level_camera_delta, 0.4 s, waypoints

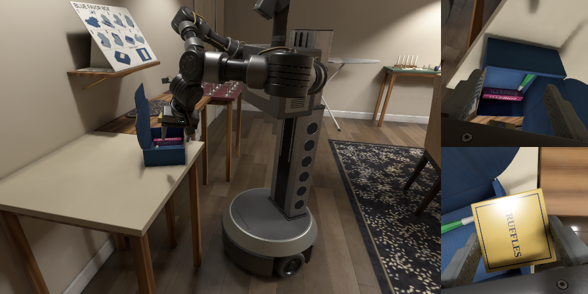R -225 365 1083, -48 88 -1, -1 0 100, 74. L -150 343 803, -27 86 42, -96 -19 -23, 70. Base. Camera 1242, 0 43 90, 100 -1 0

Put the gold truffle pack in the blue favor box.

R525489379502486487497 L500500500 B500500500
